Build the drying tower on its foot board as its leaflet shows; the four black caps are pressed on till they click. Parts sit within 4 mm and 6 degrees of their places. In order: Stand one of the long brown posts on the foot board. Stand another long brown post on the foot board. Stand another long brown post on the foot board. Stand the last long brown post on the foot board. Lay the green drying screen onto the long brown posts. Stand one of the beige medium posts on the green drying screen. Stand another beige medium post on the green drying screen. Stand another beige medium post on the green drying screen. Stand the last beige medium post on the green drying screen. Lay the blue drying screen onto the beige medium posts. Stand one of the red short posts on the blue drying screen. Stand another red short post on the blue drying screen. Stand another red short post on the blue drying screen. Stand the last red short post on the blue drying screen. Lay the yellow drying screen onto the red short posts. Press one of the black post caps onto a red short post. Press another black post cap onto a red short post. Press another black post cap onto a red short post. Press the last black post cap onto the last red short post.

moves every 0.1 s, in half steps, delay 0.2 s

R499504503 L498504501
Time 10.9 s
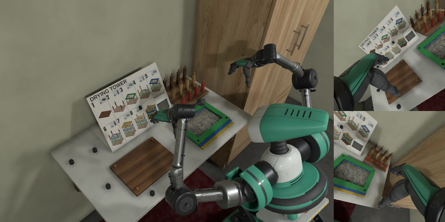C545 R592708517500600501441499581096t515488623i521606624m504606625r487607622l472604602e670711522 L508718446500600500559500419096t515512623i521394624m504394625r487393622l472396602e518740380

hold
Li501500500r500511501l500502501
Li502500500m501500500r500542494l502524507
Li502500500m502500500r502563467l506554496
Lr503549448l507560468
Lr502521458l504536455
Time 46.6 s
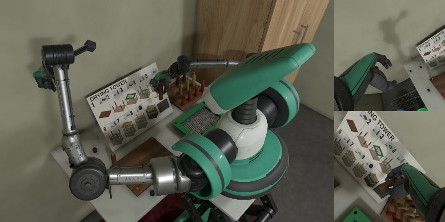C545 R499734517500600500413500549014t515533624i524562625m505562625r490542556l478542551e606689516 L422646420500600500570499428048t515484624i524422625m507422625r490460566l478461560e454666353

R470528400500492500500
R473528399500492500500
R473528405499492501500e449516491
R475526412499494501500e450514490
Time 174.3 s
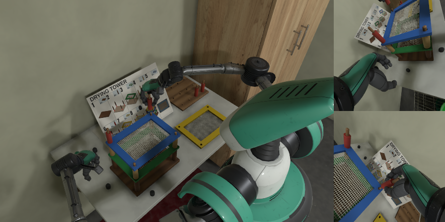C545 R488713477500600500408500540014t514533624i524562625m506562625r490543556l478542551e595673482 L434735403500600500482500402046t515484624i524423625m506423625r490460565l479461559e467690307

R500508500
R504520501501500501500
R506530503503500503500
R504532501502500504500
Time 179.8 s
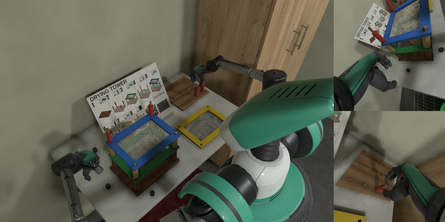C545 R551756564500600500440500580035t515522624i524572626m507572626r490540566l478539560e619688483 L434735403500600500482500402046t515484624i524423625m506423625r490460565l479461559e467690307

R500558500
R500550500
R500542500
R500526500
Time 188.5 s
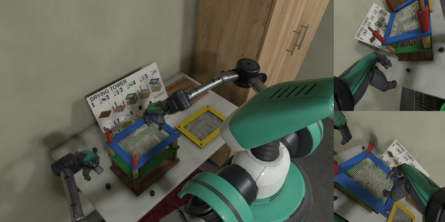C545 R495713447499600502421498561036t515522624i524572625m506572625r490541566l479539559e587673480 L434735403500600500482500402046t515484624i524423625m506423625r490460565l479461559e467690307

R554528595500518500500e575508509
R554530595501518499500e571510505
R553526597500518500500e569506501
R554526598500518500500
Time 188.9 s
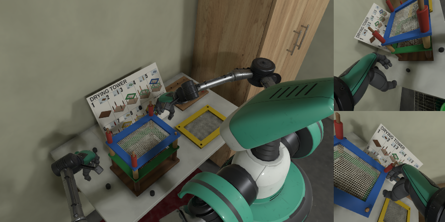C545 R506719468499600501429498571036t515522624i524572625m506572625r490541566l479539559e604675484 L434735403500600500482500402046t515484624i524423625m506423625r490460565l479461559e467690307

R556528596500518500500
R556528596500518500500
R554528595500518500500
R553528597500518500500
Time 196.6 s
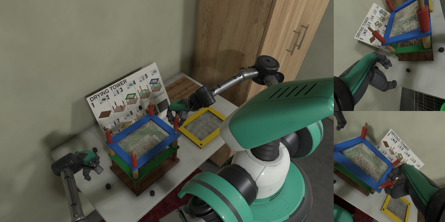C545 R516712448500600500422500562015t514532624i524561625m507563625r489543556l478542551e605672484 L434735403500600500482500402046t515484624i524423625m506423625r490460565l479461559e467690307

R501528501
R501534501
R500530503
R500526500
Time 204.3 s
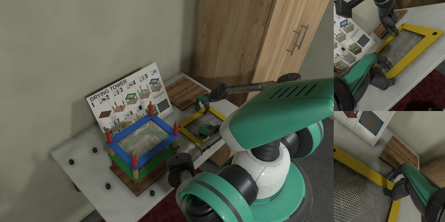C545 R558780532504600496432506573025t515527624i523567625m506567625r490541560l479540554e636689479 L560779481498600504552505414026t515475624i524433625m506436625r491460561l479460555e519715393

R499478499 L500478500e498506496
R499492499
Lr500499499l500499498
Rr500501499l500501499
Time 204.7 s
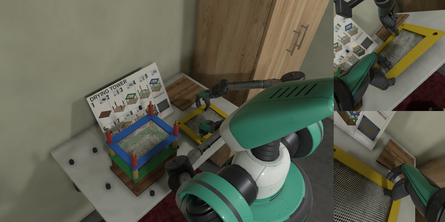C545 R558773532503600496432505573025t515527624i523567625m506567625r490542557l478541552e639686478 L560772481498600504551505414026t515475624i524433625m506436625r490460558l479459553e519717391

R499498499 L500500500
R497484497 L497484497r500499499
R494464495 L494464495
R487442488 L485444489
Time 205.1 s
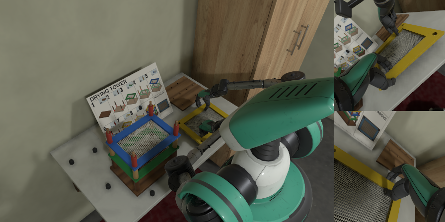C545 R558773532503600496432505573025t515527624i523567625m506567625r490543556l478542551e639686478 L560772481497600504551505414026t515476624i523433625m506436625r490459557l478458551e519717391

R479426481 L478428483e458480502
R468414473 L468414476e442460507
R462408468 L463406472e434442510
R457404467500498500500 L460402469e428424513
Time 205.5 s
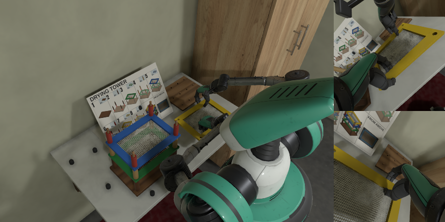C545 R555762530503600496432505574025t515527624i523567625m506567625r490543556l478542551e641683478 L557761479498600504551505414026t515476624i523433625m506436625r490458556l478458551e513715391

R459404465 L460402469t501481495m499506498r500499500e430408512
R459404468499498499500 L457402469e434396507
R457402467 L457400469499498499500e441386500
R459404465 L459402468e446394491
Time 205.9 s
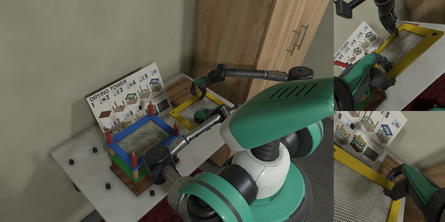C545 R547742523503600497432504573025t515527624i523568625m506567625r490543556l478542551e642679478 L550741472497600505551505414026t515476624i523434625m506437625r490458556l478458551e499702392

R459402465 L460402469e455420484
R457406464499498499500 L457404467
R453408463 L453404465499498501500
R441422455 L443418459e454450461
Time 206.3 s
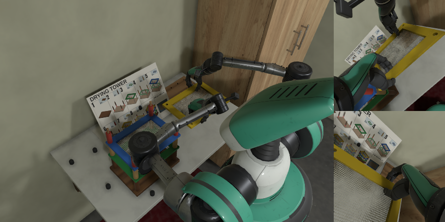C545 R539721516503600497432505573025t515527624i523568625m506567625r490543556l478542551e637675480 L542721465498600505552505415026t514476624i523434625m505437625r490457556l478458551e487682389

R430436447 L432434449e446442446
R419458437499498499500t501515496i500492498m499491496 L421456441e437464429
R413478432e421476512 L415476436e437488418
R409494431500498500500e417480508 L412492433499498499500e441502411
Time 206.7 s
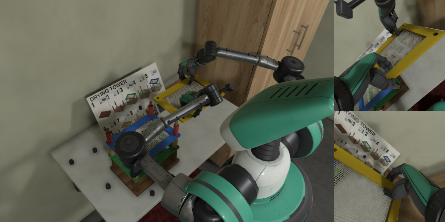C545 R528704507504600496432505573025t515528624i523568625m506567625r490543556l478542551e627671483 L531703456497600505553505415026t514476624i523434625m505437625r490457556l478458551e478673380

R409498431500498500500e412482504 L412494433e447504403
R409502431e408486497 L412498433e453508395
R409500431e408486492 L412498433e462504390
R409500431500498500500e403486485 L413500432
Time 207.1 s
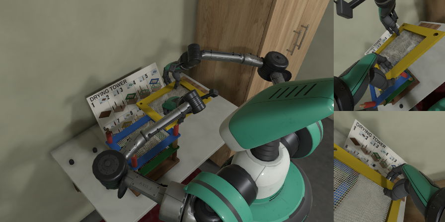C545 R510701493504600496431506572025t515527624i524568625m506567625r490543556l478542551e610667484 L514700442498600504553505416026t514476624i523434625m505437625r490457556l478458551e466673361

R410502429e406490479 L415500433499498499500
R416502435e412490474 L419500437e491518394
R427506444499498501500e425492472 L428504445499498501500e498514407
R446518459 L447516460
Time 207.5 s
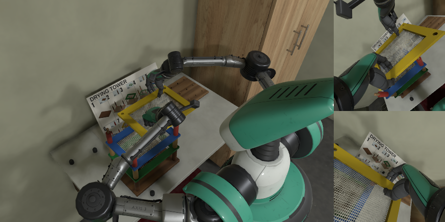C545 R492700478505600496430506571025t515527624i524568625m506567624r490543556l478542551e590665480 L496699427498600504554505416026t514476624i523434625m505437625r490457556l478458551e460675337

R466530475 L468526476
R483524490 L485522492
L496512499
hold
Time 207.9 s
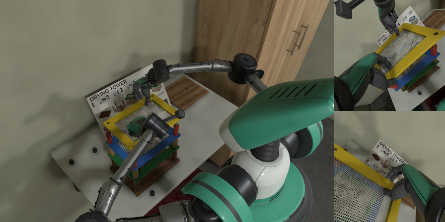C545 R481702469505600496430506571025t515527624i524568625m506567624r490543556l478542551e579665475 L485701418497600504554505416026t514476624i523434625m505437625r490457556l478458551e461678321

hold
R497512500501498501500 L501510501
R496520502 L500520503501498501500
R496524502501498501500 L502524504
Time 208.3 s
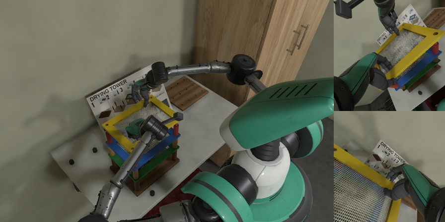C545 R480704468504600496430506571025t515527624i524568625m506567624r490543556l478542551e578665475 L484703417497600504555505416026t514476624i523434625m505437625r490457556l478458551e462678319

R499522501 L500522503
R500522500 L501520501
R501520499 L500520500
R501520499 L500520500
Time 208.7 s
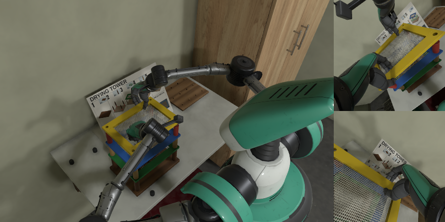C545 R479708468504600497429505570025t515527624i524568625m506567624r490543556l478542551e578667475 L484707417497600504555505417026t514476624i523434625m505437625r490457556l478458551e462680319

R500520500 L500520500
R500522500 L500520500
R500520500 L500518500
L501512501
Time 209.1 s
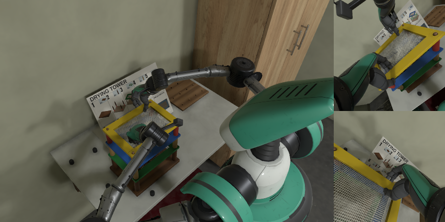C545 R479711468504600497429505570025t515527624i524568625m506567624r490543556l478542551e578669476 L484711417497600504556506417026t514476624i523434625m505437625r490457556l478458551e462681319

R501506499
hold
L500506500
R500508500t500511497i499494499m500493498 Lt501486497i500507498m500504499
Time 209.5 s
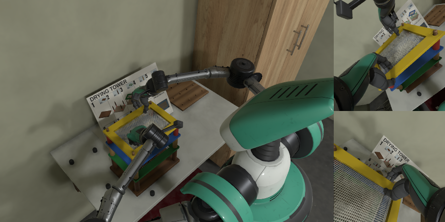C545 R479713468503600497429505570025t515527624i524568625m506567624r490543556l478542551e578670476 L484712417496600505556506417026t514476624i523434625m505437625r490457556l478458551e462682318

Rt500504499i500498499m500498499 Lt500495499i500502499m500501499
Rt500499500i500501500m500501500 Lt500501500i500499500m500499500
Rt500499500i500501500m500501500 Lt500501500m500499500
Rt500498500i500502500m500502500 Lt500502500i500498500m500498500
Rt500497500i500502500m500502500 Lt500502500i500497500m500498500
Rt500493500i500506500m500506500r500499502l500499501 Lt500505500i500493500m500492500r500501501l500501501
R500506500t500489501i500506500m500506500 Lt501508500i500488500m500487500r500502504
Rt500488501i500505500m500505500r500499505l500499504 Lt501505500i500487500m501487500l501502505
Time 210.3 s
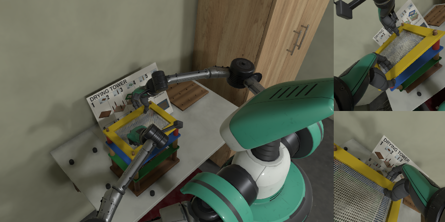C545 R479713468503600497429505570030t515526623i524571625m506570625r490543556l478542551e578670476 L484713417496600505555506417031t514479624i523432625m505434625r490457556l478458551e462682318

Rt501489501l501499503 Li500490500m501490500r500501507l501501504
Rt501491500r500499507l501499506 Li501495500m501494500l501502504
Rt501494500 Li501500500r500500504l501501503
Rr500499503l500499504 Li500504500l500501502
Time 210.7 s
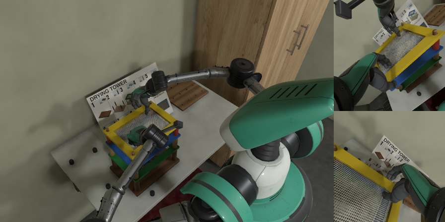C545 R479713468503600497429505570047t515515624i524577625m506577625r490541561l478540554e578670476 L484713417496600505555506417052t515485624i523417625m506419625r490460563l479460555e462682318

Rt500499501r500500502l500500502 Li500505500m500500501r500500501l500500502
Rt500500501 Li500505500m500501501
R500502500t499501501 L500500500m500503500r500500501
R500490500 L500488500m500504500l500499501
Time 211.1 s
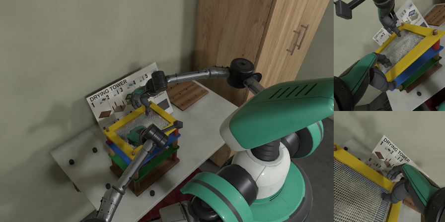C545 R479713468503600497429505570050t516512624i524577625m506577625r490540566l478539559e578670476 L484713417496600505555506417051t515485624i524420625m507417625r490460565l479462558e462682318

R500472500t499502500e501480499 L500470500i500500501m500504500
R501452501t500503499e500472497 L500452500i500499500
R503444500e497466494 L500444500
R501448499t500502500 L501448501
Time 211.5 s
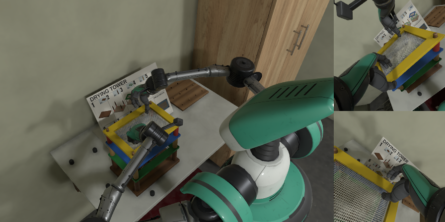C545 R479710468504600497429505570048t515514625i524577625m506577625r490541566l478539560e578669476 L484708417497600504555506417048t515485624i524422626m507422625r490460566l479461560e462681319

R500458500 L500462500
R500480500 L500480500
hold
R500502500
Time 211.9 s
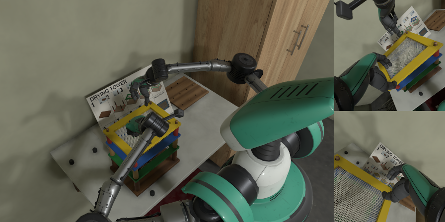C545 R479699468503600497429505570046t515516625i524577625m506577625r490541566l478539560e578664475 L484698417496600504555506417048t515485624i524422625m507422625r490460566l479461560e461677321

L500502500
hold
B506503500
B514509500
B522514499
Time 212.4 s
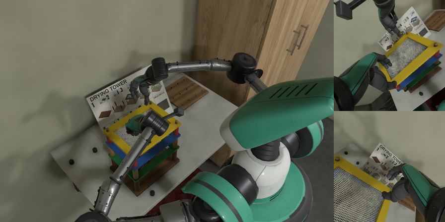C545 R479699468503600497429505570046t515516625i524577625m506577625r490541566l478539560e578663474 L484698417497600504555505417048t515485624i524422625m507422625r490460566l479461560e461677321

B526515499
B525514500
B518511500
hold
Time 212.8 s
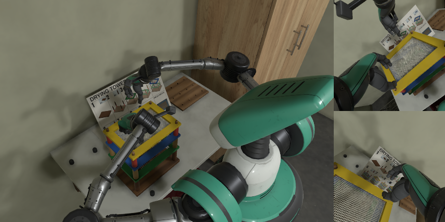C545 R473699470503600497429504570046t515516625i524577625m506577625r490541566l478539560e569663477 L478698419496600504555506417048t515485624i524422625m507422625r490460566l479461560e452677324

hold
hold
hold
hold
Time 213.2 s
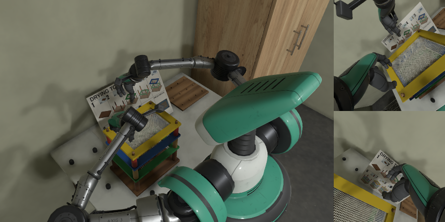C545 R464700472504600497429505570046t515516625i524577625m506577625r490541566l478539560e564663478 L469698422497600504555505417048t515485624i524422625m507422625r490460566l479461560e447677325

hold
hold
hold
R508500500 L501500499
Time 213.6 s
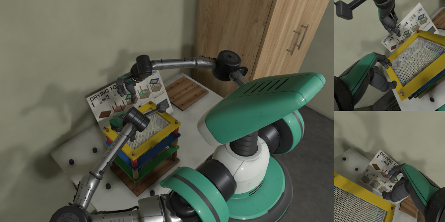C545 R465699472504600497429505570046t515516625i524577625m506577625r490541566l478539560e564663478 L470698421497600504555505417048t515485624i524422625m507422625r490460566l479461560e447677325

R520504510 L480496504501500496500t500495500i500505500m500505500
R535508524 L455494514502500491500
R559510540 L432490527502500489500i500504500m500504500
R577512549 L419490542502500489500t500499500i499500500m500501500
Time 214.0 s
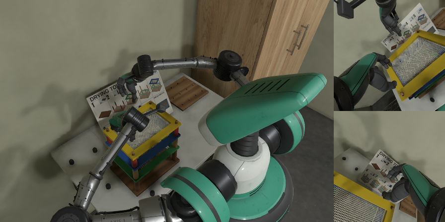C545 R467699473503600497429504570046t515516625i524577625m506577625r490541566l478539560e565663479 L469697421498600505555505417046t515484624i524423625m507423625r490460566l479461560e447677324

R591516555e593506525 L415498558504500490500t500493499i499503500m500504499r500500498l500500499
R593520558 L417508571504500493500t500500501i500500501m500501500r499500500l501500500
R594524561 L420518576503500494500t500494499i500504500m500504499r500500499l500500499
R592530559 L423528576503500494500t500501500i501500500m500499500r500500501l500500501
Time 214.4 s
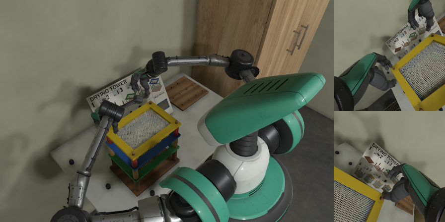C545 R481701483503600497429504570046t515516625i524577625m506577625r490541566l478539560e581666485 L453695429506600507555502417037t515479624i523427625m507428625r490459566l479461559e447678326

R591530558 L432554566t500501500e502516545
R592530556 L446582554503500497500i500499500e503518535
R592532556 L460598542m500499501
R592532556 L469604534
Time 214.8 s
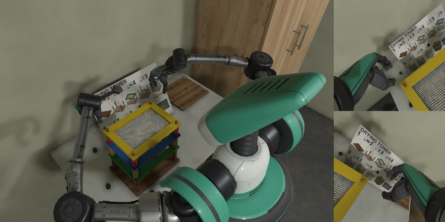C545 R500707496503600497429505570046t515516625i524577625m506577625r490541566l478539560e601670487 L437701444511599508555500416034t515477624i524428625m507429625r490460566l479461560e446681337

R588530555 L472610531
R582530550500500500500 L475610531503500500500
R564530539 L473610530501500499500
R544528526 L473610530
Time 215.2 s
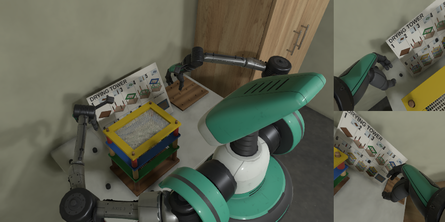C545 R516712507503600497429505570046t515516625i524577625m506577625r490541566l478539560e619673485 L430719450512599508555500416036t515478624i524428625m507428626r490460566l479461560e448688343

R520518513 L473612530
R506508505 L473610530503500500500e519532542
L476606527e522528541
L481600521
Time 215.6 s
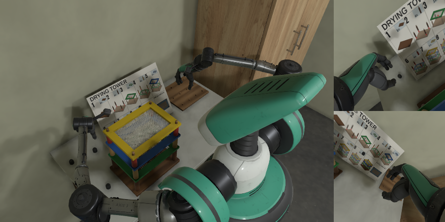C545 R528718515503600497429505570046t515516625i524577625m506577625r490541566l478539560e628675481 L423744457514599509555500416036t515478624i524428625m507428626r490460566l479461560e451696350

L491584513500498500500
R501502499 L496564507
L500536503501500501500
hold
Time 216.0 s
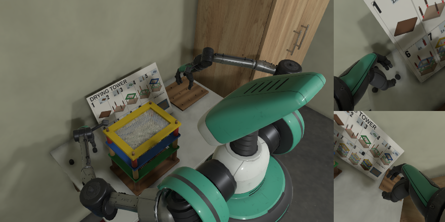C545 R528718515504600497429505570046t515516625i524577625m506577625r490541566l478539560e628675481 L418764461515598509555500417036t515478624i524428625m507428626r490460566l479461560e455703359

hold
hold
L500516500
L500530503
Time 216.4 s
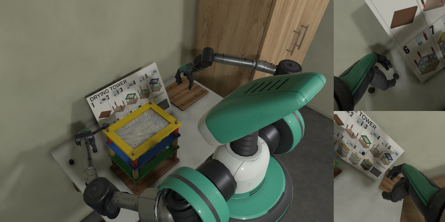C545 R528718515504600497429505570046t515516625i524577625m506577625r490541566l478539560e628675481 L418768462514599510555500417036t515478624i524428625m507428626r490460566l479461560e457704360

L500540503499500499500
L500540503
L499536501
L501530501
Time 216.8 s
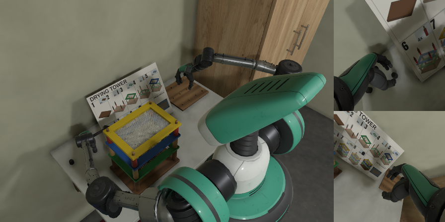C545 R528718515504600497429505570046t515516625i524577625m506577625r490541566l478539560e628675481 L419773462515598509555500417036t515478624i524428625m507428626r490460566l479461560e458706362

L500518500
hold
hold
hold
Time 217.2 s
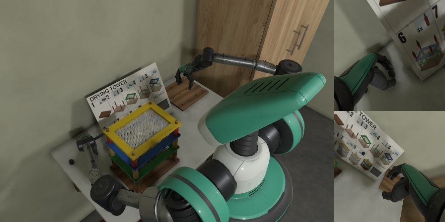C545 R528718515504600497429505570046t515516625i524577625m506577625r490541566l478539560e628675481 L419779462515598509555500417036t515478624i524428625m507428626r490460566l479461560e461708365

hold
hold
L497502500
L496502502
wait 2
L500502500
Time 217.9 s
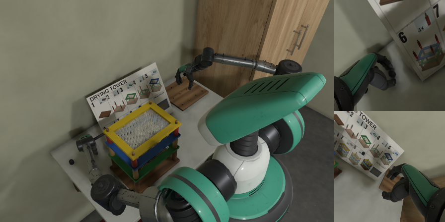C545 R528718515504600497429505570046t515516625i524577625m506577625r490541566l478539560e628675481 L418779462515598509555500417036t515478624i524428625m507428626r490460566l479461560e461708365

Lt500497500i500503500m500504500
Lt500492500i500508500m500509500
Lt500488500i500512500m500512500
Lt500497500i500501500m500502499l500500499
Lt501492498i500504499m499504498r500500498l500500498
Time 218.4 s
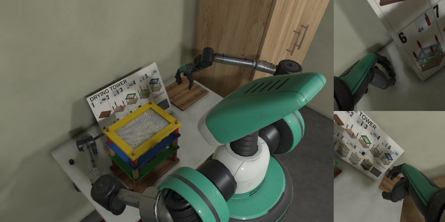C545 R528718515504600497429505570046t515516625i524577625m506577625r490541566l478539560e628675481 L418779462515598509555500417024t515473624i524433625m507434626r490460566l479461560e461708365

Lt501487496i499506498m499506497r500500497l501500497
L500498500t501485496i499509498m500508498r500500497
L500482500m500506498r500500497l501499497
L500460500m500506498r500500497
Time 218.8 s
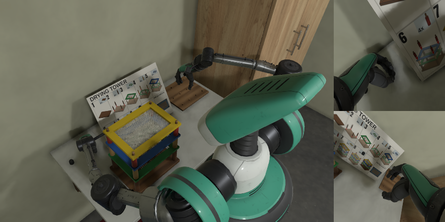C545 R528718515504600497429505570046t515516625i524577625m506577625r490541566l478539560e628675481 L418779462515598509555500417014t515467623i524437625m506439624r490460564l479461558e461708365

L501432501r500500497l500500498
L504414501500502500500r500500497l500500498e469462472
Re500492500 L514400502e468456473
L524398503499504499500r500499497l500499498e473456479
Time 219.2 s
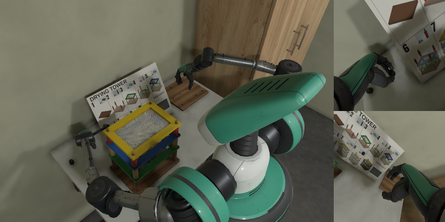C545 R528718515504600497429505570046t515516625i524577625m506577625r490541566l478539560e628675481 L418771462514598509555500417013t515467624i524437625m506440625r490460561l479460555e458706362

L531394507499506499500
L537398507500508500500
L549404509500510500500r499499499l500499498
L559408510500512497500
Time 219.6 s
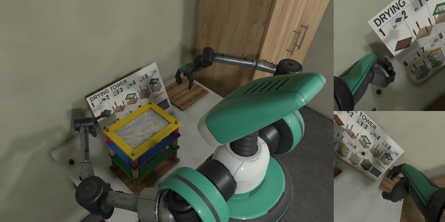C545 R528718515503600497429505570046t515516625i524577625m506577625r490541566l478539560e628674481 L422749463514599509553500415013t515467624i524437625m506440625r490459558l479459553e453697357

L571416513500514497500
L579424515499516499500t502487496r500499499
L584430514500518500500e498468514
L584432514500518500500
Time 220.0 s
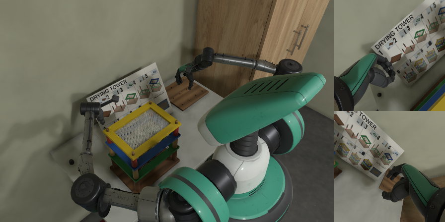C545 R528718515504600497429505570046t515516625i524577625m506577625r490541566l478539560e628674481 L434730466515598508546500411013t515467624i524437625m506440625r490458557l478458551e451691356

L584434514499516499500
L586432516499516499500
L587432514500516500500
L589436515500518500500
